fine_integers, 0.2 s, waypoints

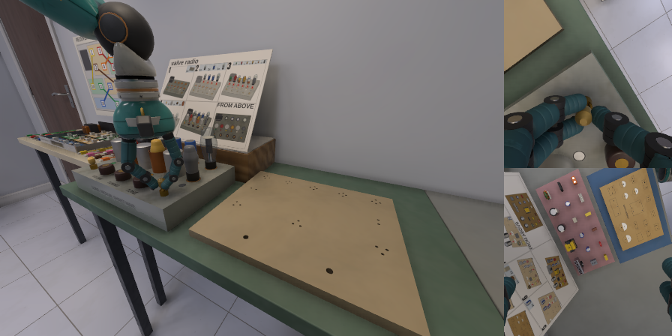R 297 -365 334, 0 1 -100, 0 100 1, 126, tips 0 -75 146, 12 74 147, -12 74 147. L 246 430 72, 1 0 -100, -96 28 -1, 3, tips 0 10 145, 12 -9 146, -12 -11 146. Base. Head 49 23. Camera 168 70 235, 61 69 -39, 75 -66 0
29695,-36477,33362,21,31409,101,12610,0,-7490,14558,1151,7363,14674,-1151,7363,14674,24620,43014,7236,-18758,25068,-54,348,0,1049,14531,1152,-934,14638,-1152,-1083,14646,0,0,0,8494,3997

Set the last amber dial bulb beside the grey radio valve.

29699,-36492,33355,20,31410,103,12610,0,-7487,14560,1151,7360,14675,-1151,7360,14675,24595,42904,7231,-19055,24847,-61,711,0,1304,14528,1152,-1234,14636,-1151,-1334,14645,1,-2,0,8492,3996
